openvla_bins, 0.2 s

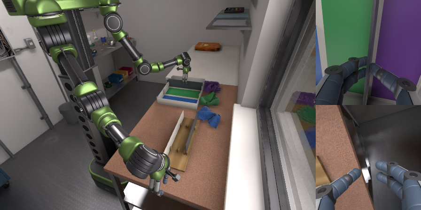R 16 315 646, 9 84 54, -55 49 -67, 26, tips 0 -22 146, 12 21 146, -12 21 146. L 249 -212 1497, 1 89 46, 36 -43 83, 0, tips 0 8 144, 12 -7 146, -12 -7 146. Base. Camera 768, -6 -82 -57

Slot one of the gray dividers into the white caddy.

128 128 128 128 128 128 53 128 128 128 128 128 128 128 128 128 128 130 130 128 128 128 0 128 138 135 128 119 134 128 119 134 128 128 128
